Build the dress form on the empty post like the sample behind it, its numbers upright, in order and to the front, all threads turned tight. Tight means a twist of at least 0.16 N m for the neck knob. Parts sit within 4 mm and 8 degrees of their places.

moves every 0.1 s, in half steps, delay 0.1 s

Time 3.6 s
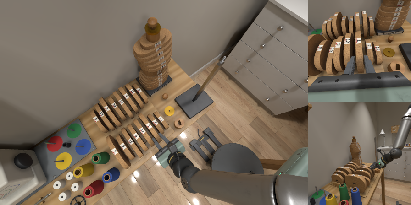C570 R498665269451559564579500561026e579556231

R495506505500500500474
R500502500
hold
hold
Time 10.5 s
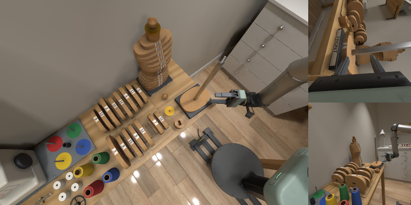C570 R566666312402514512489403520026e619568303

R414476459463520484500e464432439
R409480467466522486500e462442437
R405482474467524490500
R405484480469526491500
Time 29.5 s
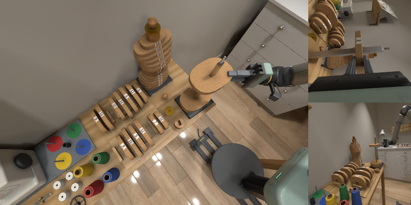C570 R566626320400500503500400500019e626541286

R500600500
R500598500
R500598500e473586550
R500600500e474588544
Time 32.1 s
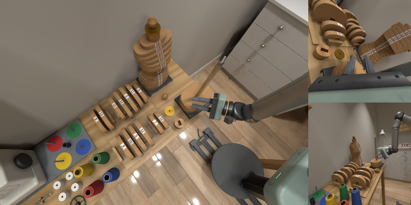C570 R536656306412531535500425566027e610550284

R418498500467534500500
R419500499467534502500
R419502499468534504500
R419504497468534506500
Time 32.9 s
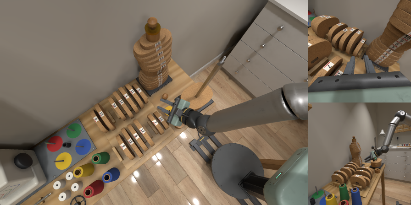C570 R497657304434550556547470583027e592557271

R424510492474536512500
R427510489475536514500
R430510490475538514500
R440510490478532512500
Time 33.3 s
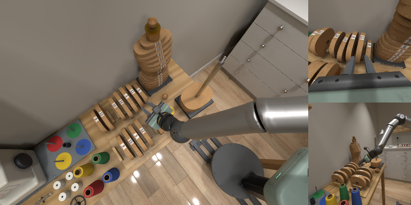C570 R482659302444555562569489572027e581569266

R455508493484524510500
R476504496491514506500
hold
hold
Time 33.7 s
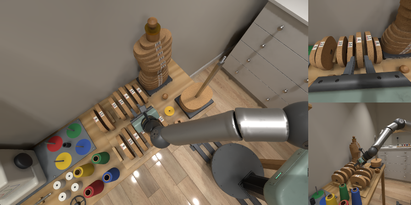C570 R474661301451559564579500561027e578575264

hold
hold
hold
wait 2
R493510512
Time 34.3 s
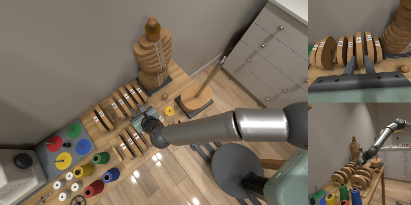C570 R474660301450558564579500561027e578575264

R485522524
R482526527
R483522523
R489514513
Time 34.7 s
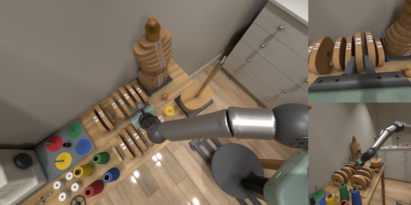C570 R470665306450558564579500561027e576582265

R495506505500500500474
R498500500
hold
hold
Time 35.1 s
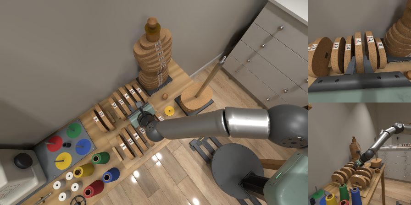C570 R470666307451558564579500561019e575584265

R500494500
R500466500
R500432500
R503408495502498501500
R506398490509492504500
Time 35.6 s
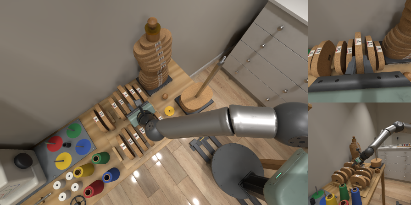C570 R470656307450558564579500561019e578575265

R516396488518486506500
R526400488526480506500
R537406491532476505500
R549414496536476504500
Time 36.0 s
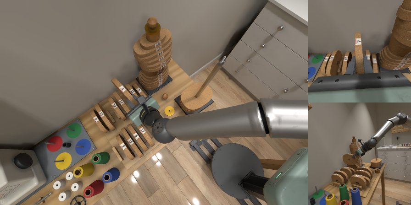C570 R474633304440546565571493570019e588556263

R557424505538476503500
R560430510539476501500
R563432513539478499500
R567434514541478498500
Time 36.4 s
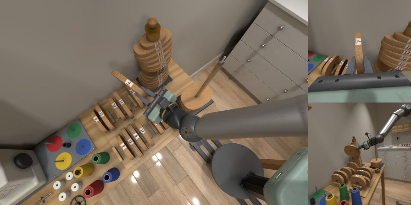C570 R489614306426524563555469577019e601542262

R570436516541478498500
R570438516541478498500
R572440515540478496500e562458493
R576442516540478496500e563460489
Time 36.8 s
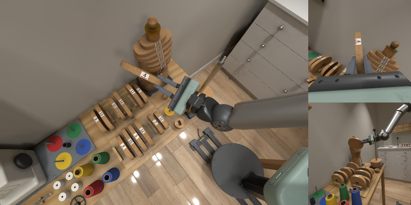C570 R503602308417509555543447573019e615531262

R578442514540478496500
R579444513542478494500
R581446513542480494500
R583450513540480494500
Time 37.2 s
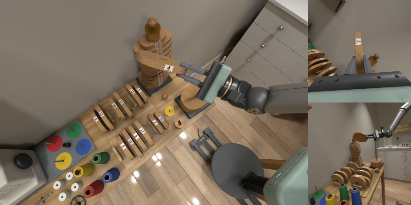C570 R521590311409497541529424559019e630523258

R583456513541480492500
R585464512541480492500
R588476514541480492500
R589488517541480490500
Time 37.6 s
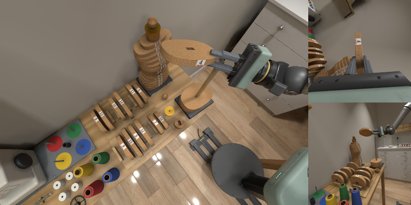C570 R540581313403493525516408536019e641519255

R587504520538478489500
R586516522538478487500
R573522521532482488500
R556520517527486491500
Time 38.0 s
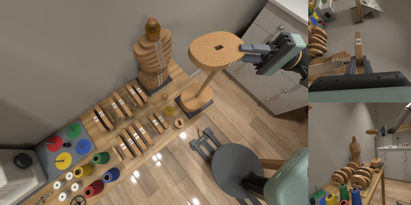C570 R560583317400498507503400509019e647519258

R530512511516492496500
R510504506
hold
hold
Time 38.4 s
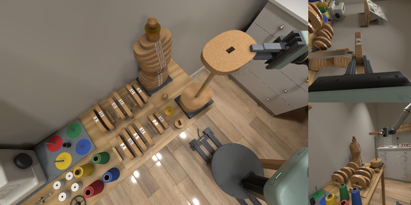C570 R566585319400501502499400500019e647520260

R499528502
R499554502
R500558502
R502554500
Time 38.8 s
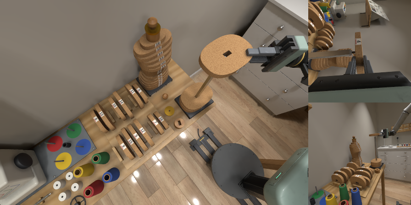C570 R566593320400500502500400500019e645523266

R500564500
R498580500
R500592500e470550569
R500602500e465560575
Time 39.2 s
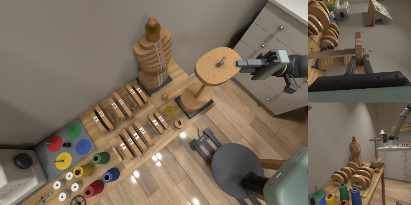C570 R566609319400500502500400500019e640531280

R500606500
R500608500
R500606500
R500606500
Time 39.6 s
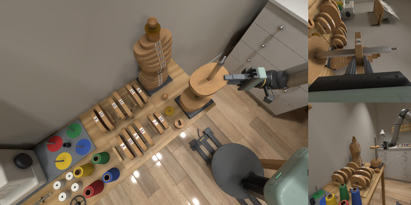C570 R566633319400500502500400500019e634548296

R502604500500502500500
R500602500500502500510e477592549
R500588500500500500507e480580538
R500566500e486562526
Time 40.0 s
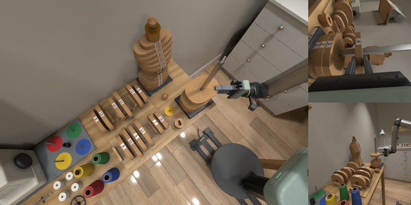C570 R566656319400500503500400500029e630568308

R502536500e495532514
hold
hold
hold
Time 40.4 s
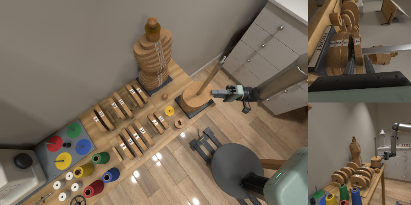C570 R566662319400500503500400500027e629572309

hold
hold
R536496497498500500500
R564490493495502497500
R533468482481508488500
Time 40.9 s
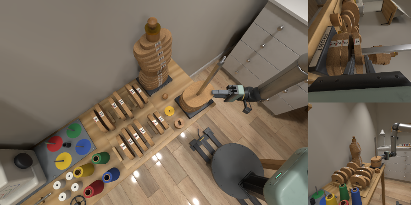C570 R571662319400501503499400501027e633571310

R478450470467514481500
R440458463462518478500
R424472465460520479500
R413484466461522483500e455442435
